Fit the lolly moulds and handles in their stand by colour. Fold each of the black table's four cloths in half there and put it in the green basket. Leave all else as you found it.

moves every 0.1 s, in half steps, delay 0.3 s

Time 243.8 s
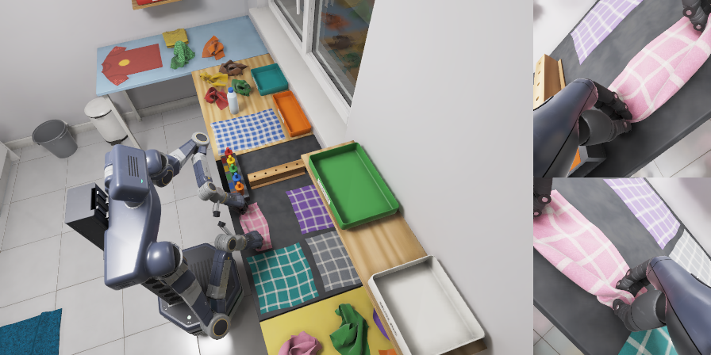C555 R459830381500600500584500554000t518546621i524561625m505559625r490543556l478542551e426811296 L441831425500600500401501484000t516452624i524439626m505441625r491460561l479461555e393783497

L498502502
R498498500 L500500502r499499499l500499499
L500498502t504468482
R498496500 Lr500498499
L498496502m500515492
R500494498 L500490502e504490504
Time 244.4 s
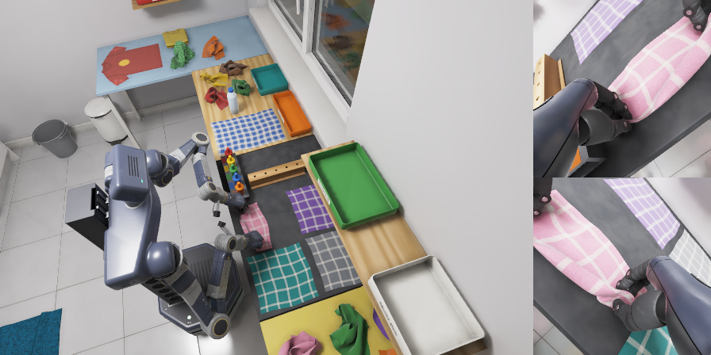C555 R459830381500600500584500554000t518546621i524561625m505559625r490543556l478542551e426811296 L441831425500600500401500484000t516451624i523439626m505441625r490459557l478459551e393783497

R500488500 L502484502
R500482500 L504480500t504468483
R502480500 L506478500
R506478502 L510474502
R510472504 L514470505
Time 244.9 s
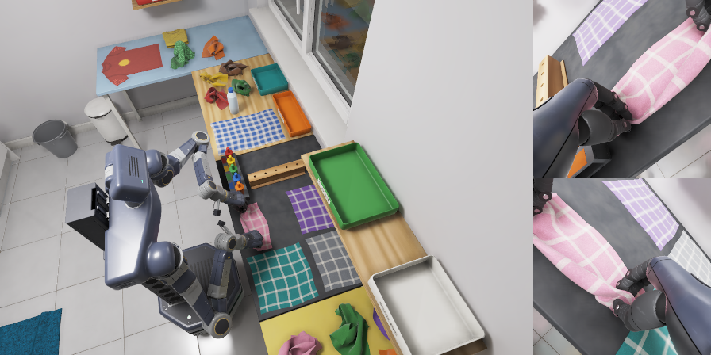C555 R460827381500600500584500554000t518546621i524561625m505559625r490543556l478542551e428811297 L442828426500600500401500484000t515451624i524439626m504442624r490457556l478458551e394781497

R516468505 L522466509
R524464507 L528462509e512474503
R526460509 L533458510
R526458507 L533458510
R526460509 L533458510
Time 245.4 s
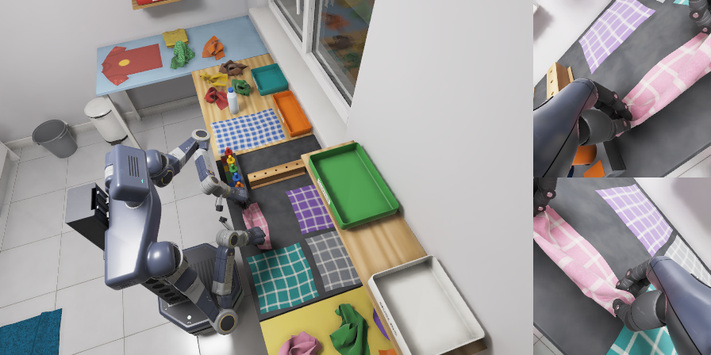C555 R464819383500600500584500554000t518546621i524561625m505559625r490543556l478542551e436808301 L447819428500600501401500484000t515451624i524439626m504442624r490457556l478458551e396776498

R528460509 L533456510
R528460509 L533458510
R530460509e537464510 L535460510e512474499
R532464508 L537464512e512474499
R535468510 L541466512e512482497
